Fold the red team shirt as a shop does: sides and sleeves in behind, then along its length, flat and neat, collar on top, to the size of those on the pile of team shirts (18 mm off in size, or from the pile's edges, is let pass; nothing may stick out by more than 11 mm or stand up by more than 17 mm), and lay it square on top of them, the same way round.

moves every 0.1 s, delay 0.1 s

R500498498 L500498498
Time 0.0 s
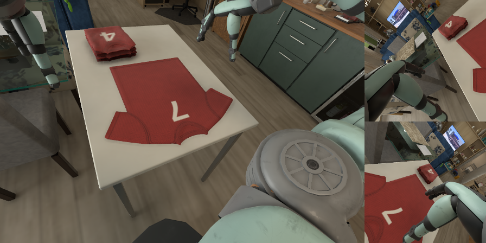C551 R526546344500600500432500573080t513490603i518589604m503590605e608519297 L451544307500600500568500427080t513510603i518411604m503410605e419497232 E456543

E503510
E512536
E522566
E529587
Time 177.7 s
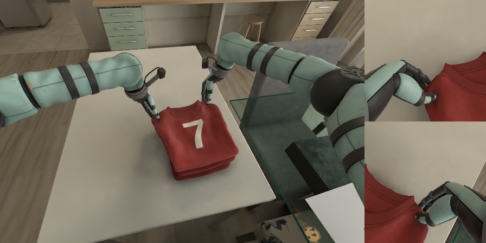C551 R525608364491581442478555581006t513528605i518546605m503549605e576549309 L480608345548580465542444428011t512475605i518451606m504452606e416550289 E492538

Rt500505500i500494499m500495500 Lt500494500i500507499m500506499
Rt500505500i500494498m500494500 Lt500494499i500507499m500506499
Rt500506500m500494500 Lt500492499m500505500
Rt500507499m500494499 Lt500497499i500506498m500505500
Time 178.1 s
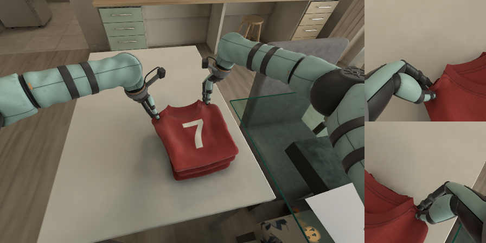C551 R525608364491581442478555581001t513530605i518543606m503544606e576549309 L480608345548580465542444428004t512473605i518455606m504457606e416550289 E492538

Rt501512496i499492497m500497498 Lt501487496i499508497m500503498
Rt503528487i497481491m501492495 Lt504470487i497518491m501509494
Rt506540475i495472483m502487491 Lt506457476i496526485m501513491
Rt508542471i495471481m502486491 Lt507456472i495528482m501515490
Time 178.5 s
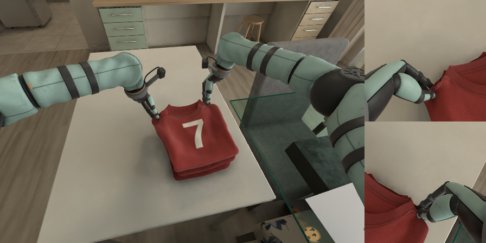C551 R525608364491581442478555581000t511534605i518540605m503540605e576549309 L480608345548580465542444428000t512472605i518458605m505459605e416550290 E492538

Rt508540473 Li496528482
Rt508538473
Lt507457472
R500498498
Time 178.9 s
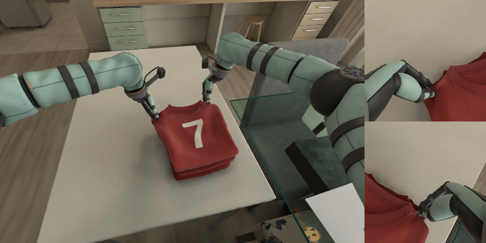C551 R525608364491581442478555581000t511537604i518539604m503540605e576549309 L480608345549580465542444428000t512470605i518458606m503459605e416550289 E492538

Li496529481
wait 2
L502499499
R499498498 L504499500
R497498498 L506498501
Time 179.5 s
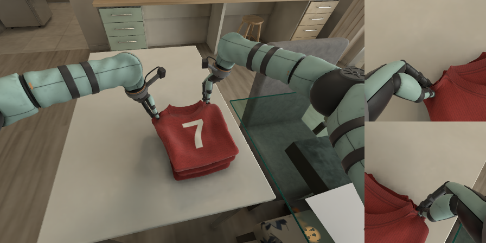C551 R525608364491581442478555581000t511537604i518539604m503540605e576549309 L481608345548580465542444428000t512470605i518458606m503459605e416550290 E492538

R496498499501501500500 L509497502
R497497499 L510497502
R497497498 L510497502
R497498498 L510497502
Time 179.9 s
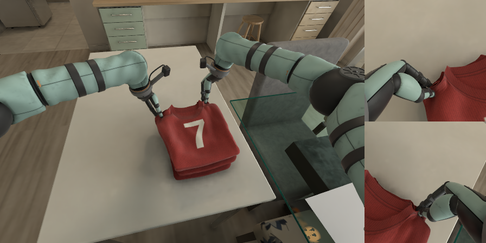C551 R524607364490582443478554581000t511537604i518539604m503540605e575548309 L484607347548580465542444429000t512470605i518458605m503459605e421550291 E492538

R496498498 L509498502
L507498502
R498498498 L505498501
hold
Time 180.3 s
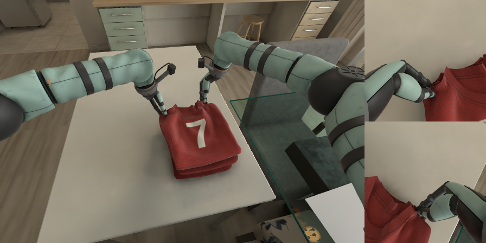C551 R523607364490582443478554581000t511537604i518539604m503540605e575548309 L487607348548580465542444429000t512470605i518458605m503459605e423550292 E492538

hold
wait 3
R500497499 L500497499
R500496499 L500494499
R500495498 L500492499
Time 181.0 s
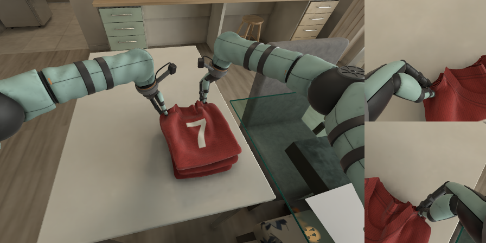C551 R522607364490582443478554581000t511537604i518539604m503540605e574548309 L488606348548580465542444428000t512470605i518458605m503459605e424550292 E492538

R500494498 L500492499
R500494499499500500500 L501493501501501500500i496528482
R500495499 L502496502501502499500
R500495499500501501500 L503496503501503498500
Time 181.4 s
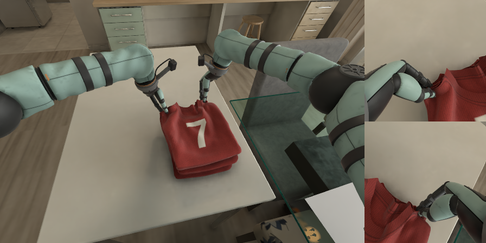C551 R522605364490581442478555581000t511537604i518539604m503540605e574547309 L488604349548581466541445427000t512471605i518459605m504460605e424549292 E492538

R500496499500503502500 L504498504
R501497499499503502500 L507499504501502499500t507454471m501513492
R501497499499503502500 L508497505501502498500m501512493
R500497498 L506497502501502499500
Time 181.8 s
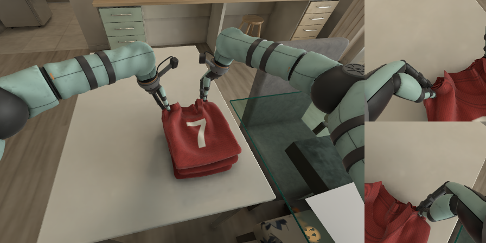C551 R522604364486581442480555581000t511537604i518539604m503540605e575547309 L490603351549580465538444426000t513472605i518461605m504463603e426549292 E492538

R500498497500501501500 L504498500
L501499500m501514491
R499499499 Lt507455471
R499498499
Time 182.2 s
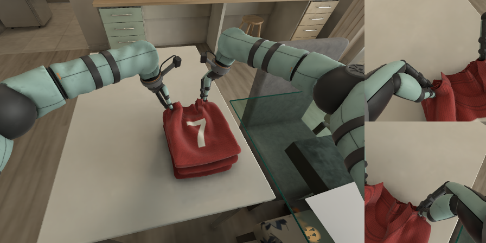C551 R522604364484580442480555581000t511537604i518539604m503540605e576547309 L492603352549580464536445425000t512471605i518461605m504462604e429550293 E492538

hold
hold
hold
R499499499500501500500 L501500500500501499500
